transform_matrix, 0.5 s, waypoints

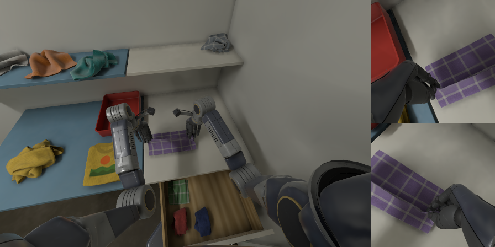R 495 -105 822, -41 16 -90, 91 1 -42, 0, tips 15 48 122, 22 53 126, 1 51 125, -13 47 122, -28 49 109. L 501 97 838, -41 -21 -89, -91 0 42, 0, tips 15 -54 120, 23 -56 127, 4 -40 121, -12 -47 122, -28 -49 110. Base. Head -10 52. Camera 112 -18 1441, 60 -10 -79, -17 -98 0
right matrix: 0.060 0.909 -0.413 0.495 0.988 0.007 0.157 -0.105 0.145 -0.417 -0.897 0.822; gripper: 0.000; thumb: 0.015 0.048 0.122; index: 0.022 0.053 0.126; middle: 0.001 0.051 0.125; ring: -0.013 0.047 0.122; little: -0.028 0.049 0.109
left matrix: 0.092 -0.907 -0.410 0.501 -0.977 -0.003 -0.214 0.097 0.193 0.420 -0.887 0.838; gripper: 0.000; thumb: 0.015 -0.054 0.120; index: 0.023 -0.056 0.127; middle: 0.004 -0.040 0.121; ring: -0.012 -0.047 0.122; little: -0.028 -0.049 0.110
base: 0.000 0.000 0.000
head: -0.174 0.906

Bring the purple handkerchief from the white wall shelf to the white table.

right matrix: 0.063 0.898 -0.435 0.502 0.988 0.006 0.156 -0.105 0.143 -0.439 -0.887 0.816; thumb: 0.021 0.082 0.101; index: 0.018 0.029 0.114; middle: 0.005 0.039 0.119
left matrix: 0.095 -0.901 -0.424 0.514 -0.978 -0.005 -0.209 0.097 0.186 0.434 -0.881 0.830; thumb: 0.021 -0.082 0.102; index: 0.019 -0.026 0.113; middle: 0.006 -0.036 0.119; little: -0.028 -0.050 0.109
